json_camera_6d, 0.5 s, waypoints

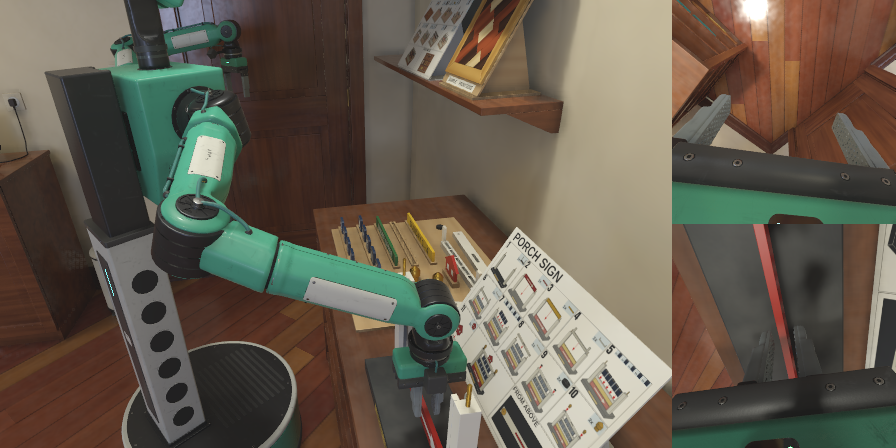R 156 315 764, 5 90 44, 99 -9 9, 22. L -362 -488 1638, 5 90 44, -67 -30 68, 110. Base. Camera 705, -5 -89 -44
{"right": {"position": [0.156, 0.315, 0.764], "rotation": [-0.118, -0.435, 0.893, 0.992, -0.094, 0.085], "gripper": 0.022}, "left": {"position": [-0.362, -0.488, 1.638], "rotation": [-0.743, 0.328, -0.583, -0.667, -0.301, 0.681], "gripper": 0.110}, "base": [0.000, 0.000, 0.000]}

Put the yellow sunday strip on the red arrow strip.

{"right": {"position": [0.186, 0.218, 0.765], "rotation": [-0.119, -0.435, 0.893, 0.992, -0.095, 0.085], "gripper": 0.028}, "left": {"position": [-0.363, -0.488, 1.638], "rotation": [-0.743, 0.329, -0.583, -0.667, -0.300, 0.682], "gripper": 0.110}, "base": [0.000, 0.000, 0.000]}
